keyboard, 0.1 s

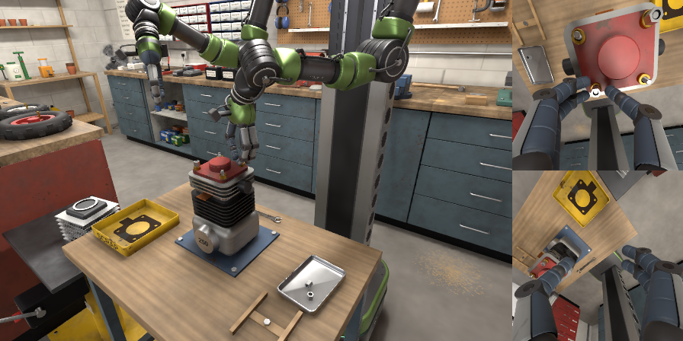R -282 164 834, 0 100 0, -28 0 96, 70, tips 0 -45 145, 12 43 147, -12 43 146. L -53 293 687, -7 100 -6, -58 1 81, 21, tips 0 19 145, 12 -19 147, -12 -19 146. Base. Camera 549, -2 44 90, 100 4 0

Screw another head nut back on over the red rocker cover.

L> a1 s1 i1 q11 x1
